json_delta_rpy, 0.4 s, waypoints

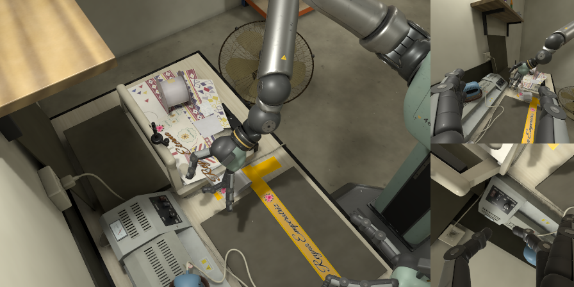R 657 -282 182, 77 -6 -64, -37 77 -52, 36, tips 0 -28 144, 23 101 131, 0 26 147, -23 100 131. L 545 72 341, 45 -89 -7, -89 -45 -9, 126, tips 0 76 145, 23 -74 147, 0 -74 147, -23 -74 147. Camera 862 150 1052, -29 -48 -83, -84 54 -2

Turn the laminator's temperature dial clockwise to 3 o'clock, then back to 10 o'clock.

{"done": true}
